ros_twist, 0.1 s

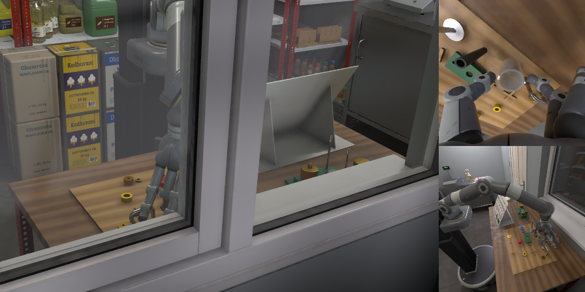R 716 -322 901, 0 0 -100, 57 -82 0, 66, tips 0 -46 176, 30 124 157, 0 44 178, -30 122 160. Base. Camera 1800 -945 1641, -75 51 -43, 54 84 6

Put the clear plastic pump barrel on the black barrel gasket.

twist: {linear: {x: 0.000, y: 0.000, z: 0.000}, angular: {x: 0.00, y: 0.00, z: 0.00}}
gripper: {position: 0.058}
thumb: {thumb_x: 0.000, thumb_y: 0.000, thumb_z: 0.000}
index: {index_x: 0.000, index_y: 0.000, index_z: 0.000}
middle: {middle_x: 0.000, middle_y: 0.000, middle_z: 0.000}
ring: {ring_x: 0.000, ring_y: 0.000, ring_z: 0.000}
cmd_vel: {linear: {x: 0.000, y: 0.000}, angular: {z: 0.00}}
